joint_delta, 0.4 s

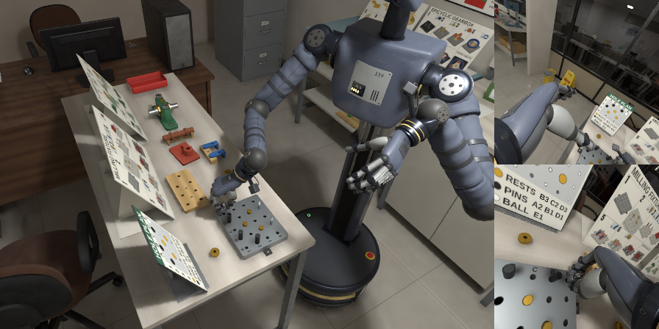R joints 37 22 -49 87 4 -92 80, 596 -190 63, 0 0 -100, 77 -64 0, 8, tips 15 33 124, 24 55 126, 7 57 125, -10 42 57, -22 41 53. L joints 43 42 -18 137 40 -90 102, 517 165 436, 46 -69 -56, -84 -55 -1, 96, tips 15 12 123, 21 -106 124, 4 -106 125, -13 -107 122, -28 -104 102. Torso joints 821. Camera 1145 386 995, -56 -48 -68, -68 74 3

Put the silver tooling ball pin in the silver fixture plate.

R498500500499499503501492t502508498i499495499m500497499r500500500l500500500
